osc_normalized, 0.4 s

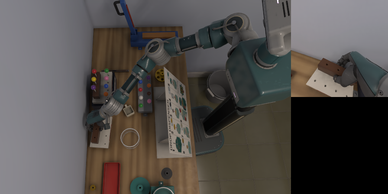R 716 -4 91, 11 33 -94, 97 -25 2, 27, tips 16 23 124, 24 65 125, 6 65 125, -10 43 56, -22 42 51. Camera 514 282 1268, -7 -33 -94, -98 19 1

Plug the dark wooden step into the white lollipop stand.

[0.001, -0.004, -0.016, 0.000, 0.016, -0.012, 0.75, -0.010, 0.003, -0.005, 0.000, 0.000, 0.000, 0.000, 0.000, 0.000, 0.000, 0.000, 0.000, 0.000, 0.000, 0.000]
